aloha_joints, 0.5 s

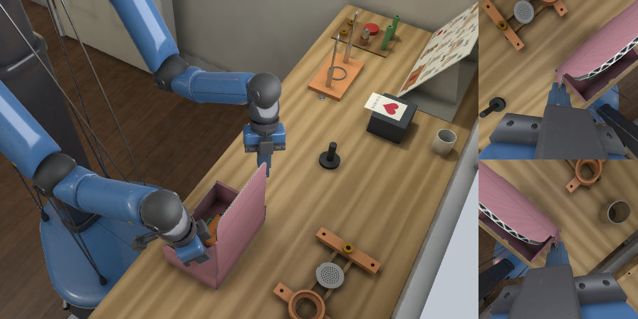R joints -5 28 88 13 -105 -47, 617 -119 196, 15 23 -96, 84 -54 0, 2. L joints -2 23 95 12 -107 -42, 596 150 196, 19 -21 -96, -75 -66 0, 2. Torso joints 704. Base. Camera 964 -464 1146, -36 50 -79, 81 59 1
[-0.039, 0.408, 1.666, 0.213, -1.865, -0.728, 0.02, -0.089, 0.488, 1.536, 0.228, -1.839, -0.825, 0.02, 0.704, 0.000, 0.000, 0.000]

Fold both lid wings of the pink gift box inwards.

[-0.104, 0.356, 1.748, 0.102, -1.834, -0.331, 0.03, -0.145, 0.428, 1.634, 0.132, -1.808, -0.437, 0.03, 0.704, 0.000, 0.000, 0.000]
